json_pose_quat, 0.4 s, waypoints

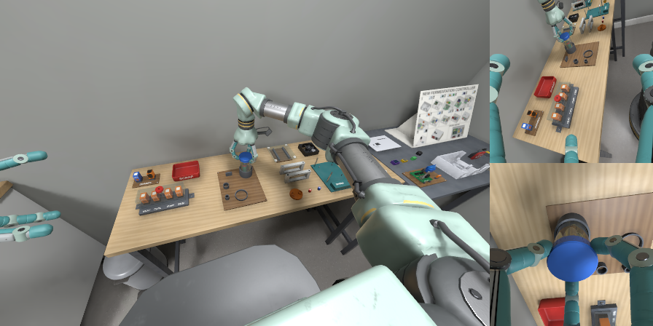R 598 -193 114, 0 1 -100, -76 65 1, 50, tips 0 -32 145, 30 15 146, -28 17 145. L 376 278 323, 34 -85 -42, -91 -41 9, 142, tips 0 82 147, 71 -41 147, -71 -41 147. Base. Camera 98 -24 583, 68 -23 -69, -31 -95 0
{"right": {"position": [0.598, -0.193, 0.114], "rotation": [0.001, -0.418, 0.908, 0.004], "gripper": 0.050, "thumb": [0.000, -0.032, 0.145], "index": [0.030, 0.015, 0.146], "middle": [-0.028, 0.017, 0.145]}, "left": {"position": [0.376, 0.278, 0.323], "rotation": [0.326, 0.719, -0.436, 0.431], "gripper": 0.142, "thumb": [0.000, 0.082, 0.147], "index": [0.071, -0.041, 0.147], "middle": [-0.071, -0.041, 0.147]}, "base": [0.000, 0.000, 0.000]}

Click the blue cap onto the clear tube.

{"right": {"position": [0.599, -0.193, 0.117], "rotation": [-0.003, -0.420, 0.908, 0.005], "gripper": 0.035, "thumb": [0.000, -0.002, 0.132], "index": [-0.009, -0.006, 0.122], "middle": [0.008, -0.005, 0.124]}, "left": {"position": [0.379, 0.277, 0.323], "rotation": [0.326, 0.719, -0.437, 0.431]}}
